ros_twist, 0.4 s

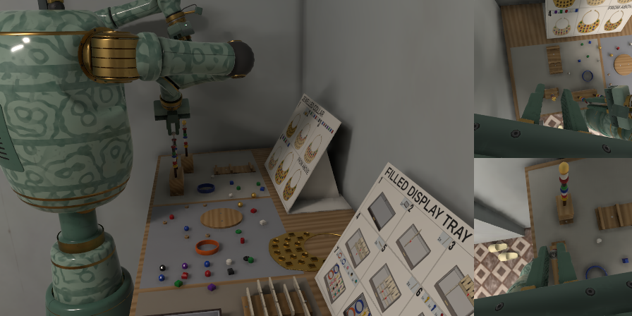R 399 63 187, 29 41 -87, 81 -59 0, 13. L 557 124 408, 19 -34 -92, -86 -50 0, 26. Base. Camera -505 -1141 591, 67 67 -32, 70 -71 -4

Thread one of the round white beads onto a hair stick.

right_twist: {linear: {x: -0.001, y: 0.000, z: -0.020}, angular: {x: 0.00, y: 0.00, z: 0.00}}
right_gripper: {position: 0.025}
left_twist: {linear: {x: 0.000, y: 0.000, z: 0.000}, angular: {x: 0.00, y: 0.00, z: 0.00}}
left_gripper: {position: 0.026}
cmd_vel: {linear: {x: 0.000, y: 0.000}, angular: {z: 0.000}}
